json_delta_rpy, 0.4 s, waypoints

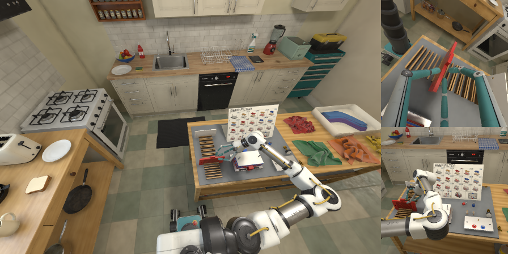R 459 -266 124, 0 67 -74, 100 0 0, 26, tips 0 -19 199, 16 10 200, -17 9 200. Base. Camera 89 -20 996, 60 -6 -80, -11 -99 -1

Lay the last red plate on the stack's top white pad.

{"arm": {"position": {"x": -0.9, "y": 7.9, "z": -14.6}, "rotation": {"roll": 0.0, "pitch": -0.1, "yaw": 0.0}, "grip": 0.06, "thumb": {"thumb_x": 0.0, "thumb_y": 8.3, "thumb_z": 0.8}, "index": {"index_x": -7.5, "index_y": -4.0, "index_z": 0.0}, "middle": {"middle_x": 8.2, "middle_y": -4.9, "middle_z": 0.0}}}
